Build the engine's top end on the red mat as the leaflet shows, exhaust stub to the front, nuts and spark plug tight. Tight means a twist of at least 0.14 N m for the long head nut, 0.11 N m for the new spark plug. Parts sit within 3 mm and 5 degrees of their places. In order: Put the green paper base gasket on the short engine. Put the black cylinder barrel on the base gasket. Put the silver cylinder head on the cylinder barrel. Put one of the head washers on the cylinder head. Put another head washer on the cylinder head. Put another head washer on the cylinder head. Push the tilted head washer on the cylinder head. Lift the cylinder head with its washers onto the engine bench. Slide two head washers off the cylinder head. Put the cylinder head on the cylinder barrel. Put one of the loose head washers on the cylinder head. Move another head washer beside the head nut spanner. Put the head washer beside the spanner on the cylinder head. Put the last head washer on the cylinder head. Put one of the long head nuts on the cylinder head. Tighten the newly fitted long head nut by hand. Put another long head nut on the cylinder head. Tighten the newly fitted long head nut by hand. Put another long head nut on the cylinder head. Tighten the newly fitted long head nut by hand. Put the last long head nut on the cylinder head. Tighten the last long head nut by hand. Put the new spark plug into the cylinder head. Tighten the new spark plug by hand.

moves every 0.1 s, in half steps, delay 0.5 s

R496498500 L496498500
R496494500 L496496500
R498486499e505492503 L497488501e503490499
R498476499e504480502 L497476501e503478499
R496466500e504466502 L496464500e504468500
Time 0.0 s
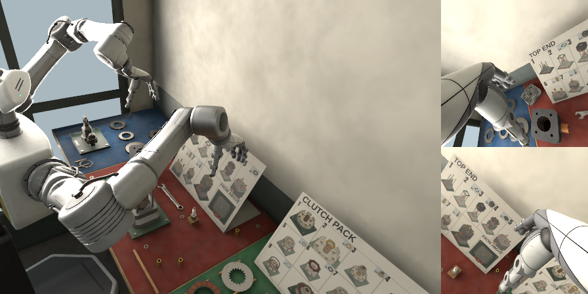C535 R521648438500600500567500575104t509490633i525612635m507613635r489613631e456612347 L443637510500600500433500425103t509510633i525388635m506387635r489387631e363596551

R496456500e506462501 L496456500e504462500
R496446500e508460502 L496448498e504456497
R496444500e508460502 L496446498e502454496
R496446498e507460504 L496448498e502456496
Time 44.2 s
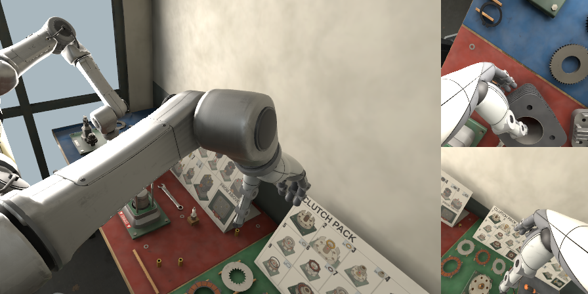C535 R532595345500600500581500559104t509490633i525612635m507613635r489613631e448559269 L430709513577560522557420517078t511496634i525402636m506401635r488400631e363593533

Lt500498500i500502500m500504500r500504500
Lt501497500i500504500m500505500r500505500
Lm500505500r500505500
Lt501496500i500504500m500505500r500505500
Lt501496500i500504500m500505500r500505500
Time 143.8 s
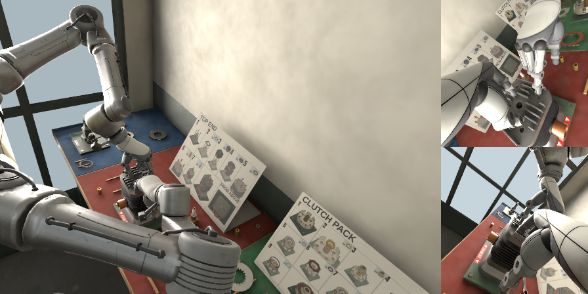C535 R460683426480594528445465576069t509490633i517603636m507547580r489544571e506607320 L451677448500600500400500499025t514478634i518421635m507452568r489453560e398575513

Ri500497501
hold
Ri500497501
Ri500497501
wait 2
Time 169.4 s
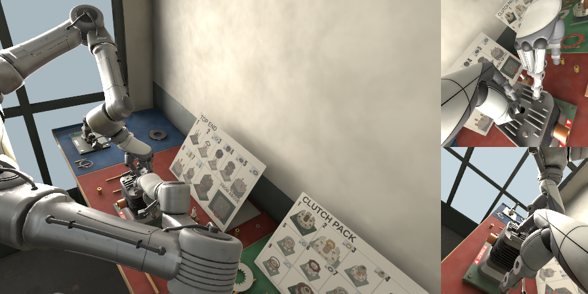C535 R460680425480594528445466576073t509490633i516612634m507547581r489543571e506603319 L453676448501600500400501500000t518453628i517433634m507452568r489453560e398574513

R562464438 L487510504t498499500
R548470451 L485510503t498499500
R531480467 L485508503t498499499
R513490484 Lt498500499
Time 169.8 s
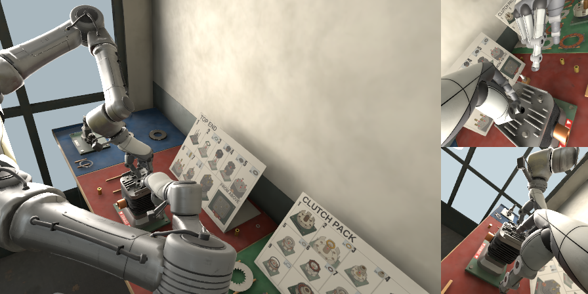C535 R469672416480594528445466576073t509490633i516612634m507547581r489543571e502596310 L453677448501600500400501500000t518453629i517433634m507452568r489453560e398575513

Lt498500500i503516494
Lt498500500
Lt498500500
Lt498500500
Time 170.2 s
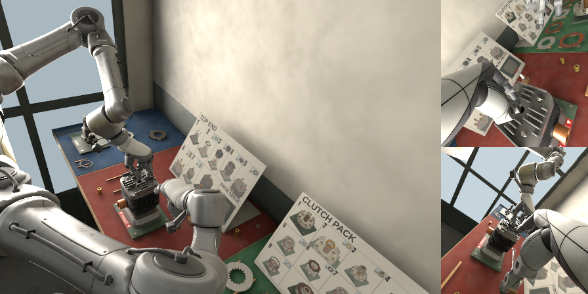C535 R483665403480594528445465576073t509490633i516612634m507547581r489543571e494589296 L453678448501600500400501500000t518453629i517432634m507452568r489453560e398576514

Lt498500500
R496496500 Lt498500500
Lt498499500
Lt498499500
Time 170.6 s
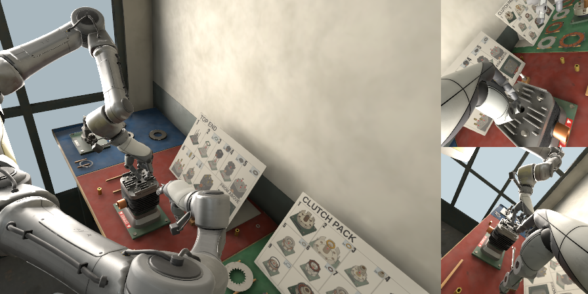C535 R483665402480594528445466576073t509490633i516612634m507547581r489543571e494589296 L453678449501600500400501500000t518453629i518431634m507452568r489453560e398577514

Lt498499500
Lt498500500
Lt498500499
Lt498500499
Lt498500500
Lt498500500
Lt498500500
Lt498499500
Lt498500500
Lt498500500
Lt498500500
Lt498500500
Lt498499500
Lt498499500
Lt498499499
L496498500500500500500t498500499
Lt498500500
Lt498500500
Lt498500500
Lt498500500
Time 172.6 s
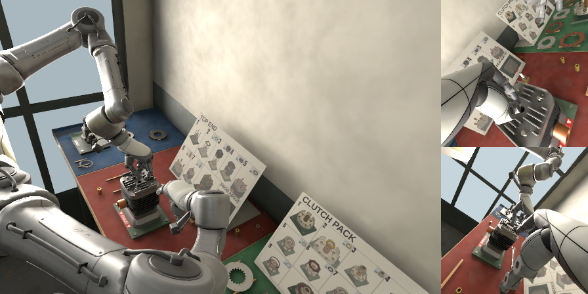C535 R483665402480594528445466576073t509490633i516612634m507547581r489543571e494589296 L453678449501600500400501499000t518453629i518431634m507452568r489453560e398577514

Lt497502501i501512496m500500501r500500501
Lt496512503i500501499m500501505r500502504
Lt495525505i499487501m500501506r500503508
Lt495527504i498481501m500501510r500501507
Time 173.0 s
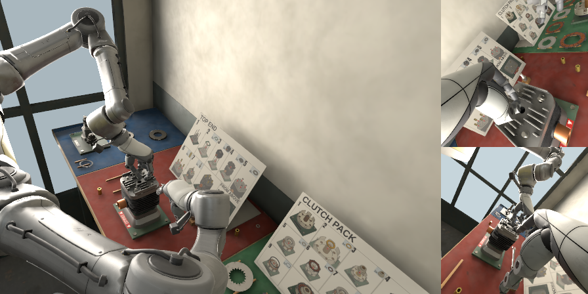C535 R483665402480594528445466576073t509490633i516612634m507547581r489543571e494589296 L453678449502600500400502499000t518453629i518433634m507452568r489453560e399577514

Li499482501r500501506
Li499491501m500500506r500501504
Li500498500
L497500501i500501500
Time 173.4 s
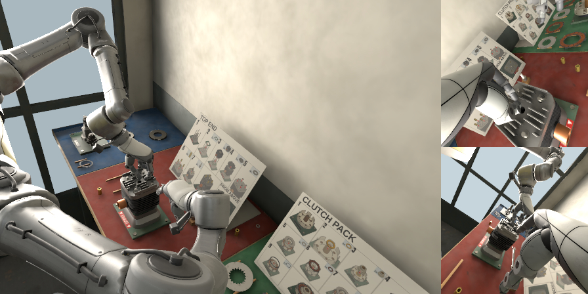C535 R483665402480594528445466576073t509490633i516612634m507547581r489543571e494589296 L453678448501600500400501499002t517460631i518432634m507452571r489455563e398577514

Lt500501500
hold
hold
hold
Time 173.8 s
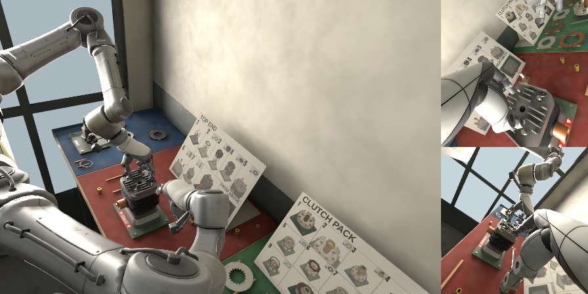C535 R483665402480594528444466576073t509490633i516612634m507547581r489543571e494589296 L453678449501600500400501499034t513483634i516413635m507453580r489457571e399576513

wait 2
L491502500
L487506500499500502500
L487508500
L488508501501498503500
L493510501
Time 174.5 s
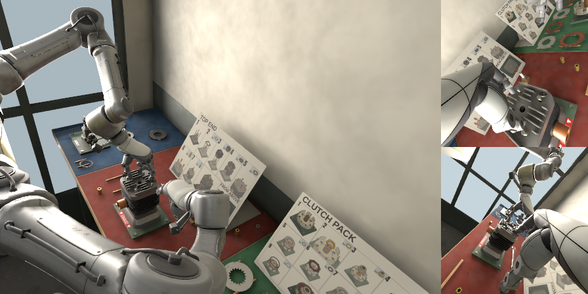C535 R483665402480594528445466576073t509490633i516612634m507547581r489543571e494589296 L453678449501600500400501499034t513484634i516414635m507453580r489457571e399576514

L496512500
L496510500
L496508503
Lt499503500
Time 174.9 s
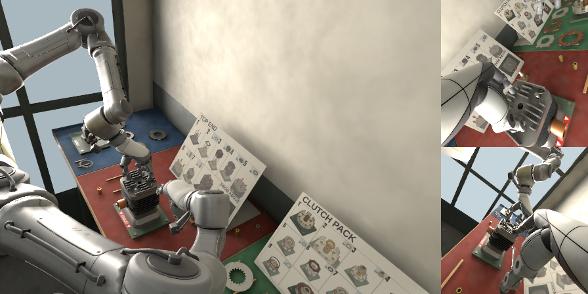C535 R483665402480594528445466576073t509490633i516612634m507547581r489543571e494589296 L451680449500600500400500499033t513483634i516414635m507453580r489457571e399578514

Lt499504501
hold
hold
L496502503t499505500
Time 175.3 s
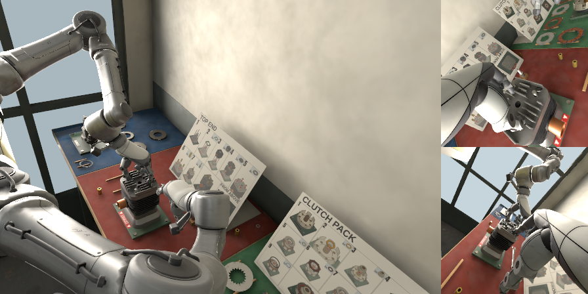C535 R483665402480594528445466576073t509490633i516612634m507547581r489543571e494589296 L451682448499600500400499498033t513482634i516414635m507453580r489457571e400579514

L498500504i500501501
L500500504
L502498505t499505500
L500498504500502500500
Li500499500
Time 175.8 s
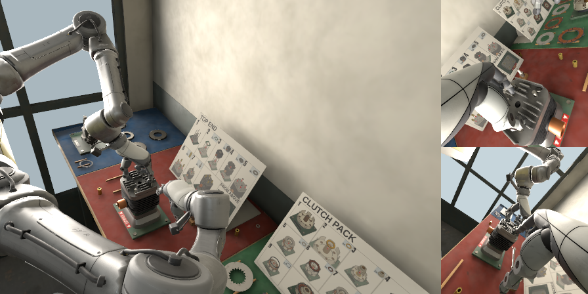C535 R483665402480594528445466576073t509490633i516612634m507547581r489543571e494589296 L451682448499600500400499498033t513483634i516414635m507453580r489457571e400579514

hold
Li501499499
L499500506
L500498504
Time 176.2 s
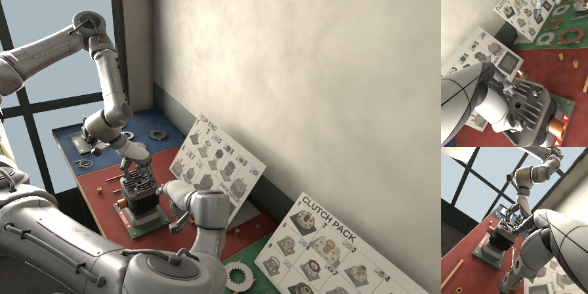C535 R483665402480594528445466576073t509490633i516612634m507547581r489543571e494589296 L451681448500600500400500498034t513485634i516415636m507453580r489457571e400579514

L502498505
Lt500502500
Li499500500
hold
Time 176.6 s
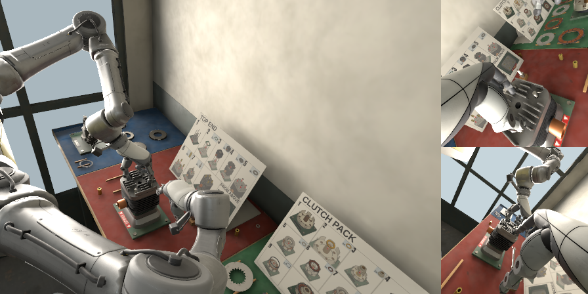C535 R483665402480594528445466576073t509490633i516612634m507547581r489543571e494589296 L451681448499600500400499498035t513485634i517414635m507453580r489457571e400579514

Lt500499500
Lt500501500i500501500
Lt500497500i500505500
hold
Li500505500
Li500500501
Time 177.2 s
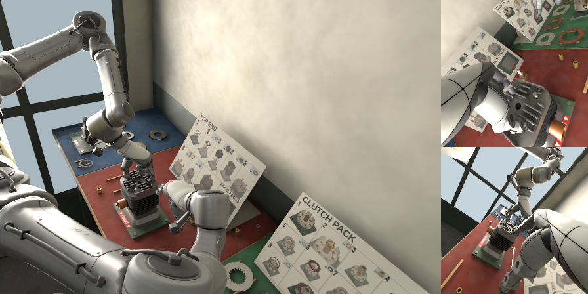C535 R483665402480594528445466576073t509490633i516612634m507547581r489543571e494589296 L452682448499600500400499498037t512487634i516414635m507453580r489457571e400579514

Li500499500
Lt500497500
Lt501496500
hold
Lt501495500
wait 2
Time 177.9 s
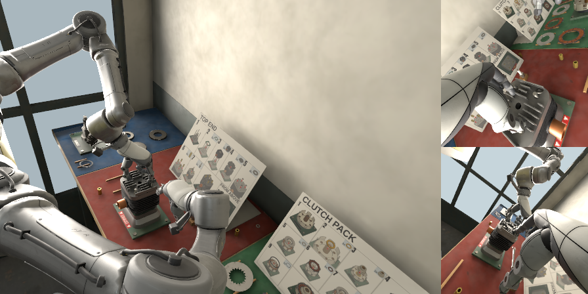C535 R483665402480594528444466576073t509490633i516612634m507547581r489543571e494589296 L451681448499600500400499498034t513485634i516416635m507453580r489457571e400579514

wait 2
Lt500495499i501505500m500500499
Lt501486498i502514498m500500497r500499497
Lt502477496i503522496m500500496r500500497
Lt501477496i502521495r500500497
Lt502475495i502522495m500500497r500500497
Lt502476495m500500497r500500497
Lt501476494i502522494m500500497r500500497
Lt501477495m500500497r500499497
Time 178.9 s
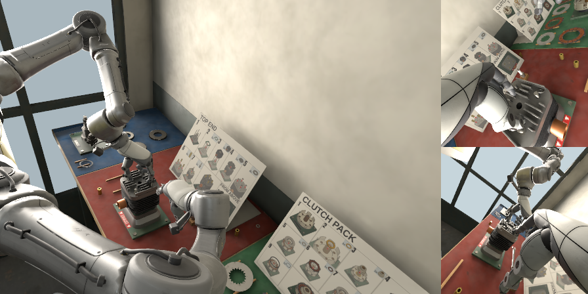C535 R483665402480594527445466576073t509490633i516612634m507547581r489543571e494589296 L452682449499600500400499499027t513481634i517422635m507453578r489456569e400579514

Lt501477495m500500497r500499497
Lt502477495m500500497r500499497
Lt502477494m500500497
Lt502477494m500499497r500499498
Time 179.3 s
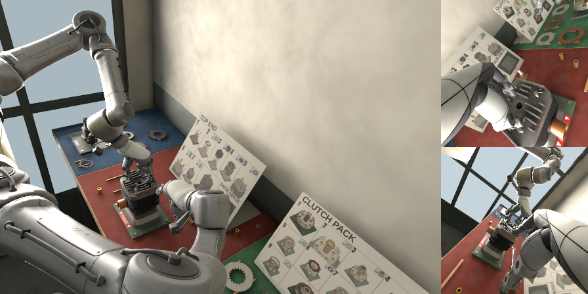C535 R483665402480594528444466576073t509490633i516612634m507547581r489543571e494589296 L452681449499600500400499499026t514480634i517422635m507453574r489456566e400579514

L497494501t502477494
L497490501t502477495r500498499
L497484501t502477495m500499499
L497478501t502477495
